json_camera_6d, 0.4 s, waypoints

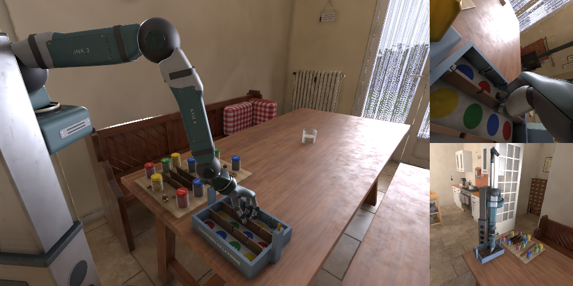R 105 254 729, 14 98 11, 90 -18 39, 0, tips 14 39 124, 24 51 126, 6 56 125. Base. Camera 1303, -2 -92 -39
{"arm": {"position": [0.105, 0.254, 0.729], "rotation": [-0.406, -0.046, 0.913, 0.903, -0.175, 0.392], "gripper": 0.000, "thumb": [0.014, 0.039, 0.124], "index": [0.024, 0.051, 0.126], "middle": [0.006, 0.056, 0.125]}, "base": [0.000, 0.000, 0.000]}

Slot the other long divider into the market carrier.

{"arm": {"position": [0.105, 0.261, 0.731], "rotation": [-0.405, -0.045, 0.913, 0.904, -0.174, 0.392], "gripper": 0.000, "thumb": [0.019, 0.054, 0.119], "index": [0.023, 0.046, 0.124], "middle": [0.006, 0.049, 0.122]}, "base": [0.000, 0.000, 0.000]}
